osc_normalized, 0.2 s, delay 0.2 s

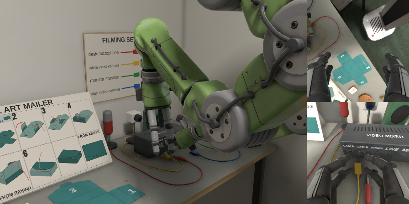R 645 -86 48, 77 25 -58, 30 -95 0, 30, tips 19 -23 147, 18 23 147, -18 22 146, -18 -22 146. L 360 152 240, 4 -12 -99, -90 43 -9, 126, tips 18 74 147, 18 -74 147, -18 -74 147, -18 74 147. Base. Camera -224 557 507, 81 -54 -24, -55 -83 0

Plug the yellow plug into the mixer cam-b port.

[-0.002, 0.001, -0.043, 0.000, 0.000, 0.000, 0.53, 0.000, 0.000, 0.000, 0.000, 0.000, 0.000, 0.000, 0.000, 0.000, 0.000, 0.000, 0.000, 0.000, 0.000, 0.000, 0.000, 0.000, 0.000, -1.00, 0.000, 0.000, 0.000, 0.000, 0.000, 0.000, 0.000, 0.000, 0.000, 0.000, 0.000, 0.000, 0.000, 0.000, 0.000]
